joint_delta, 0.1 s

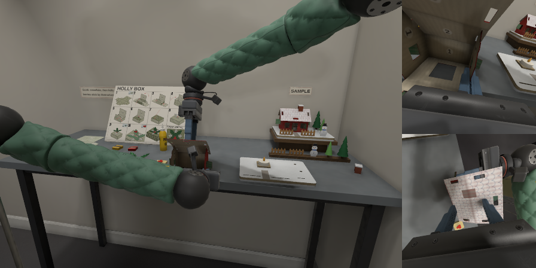R joints 65 48 -95 102 85 -83 144, 629 -246 118, -36 -1 -93, -93 -1 36, 60. L joints 32 -3 -94 76 -43 -85 101, 607 -303 15, 97 1 -25, 1 -100 0, 1. Torso joints 930. Base. Camera -32 -415 334, 94 19 -28, 20 -98 0

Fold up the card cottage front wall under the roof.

R490494496487492511494499 L499500501500503502501513 B500500500
